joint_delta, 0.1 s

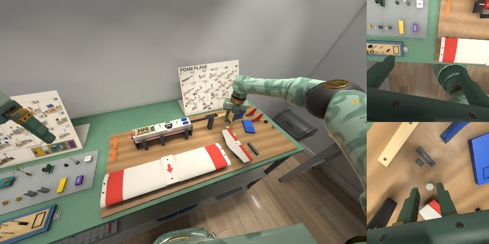R joints 96 34 -117 55 128 -79 60, 605 -343 76, 0 0 -100, -35 -94 0, 30. L joints 138 74 -109 122 154 -126 93, 365 342 330, 0 0 -100, 0 -100 0, 110. Torso joints 327. Base. Head -8 46. Camera 150 -11 564, 69 -10 -72, -14 -99 0

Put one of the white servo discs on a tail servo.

R503512495531487512515500 B500500500
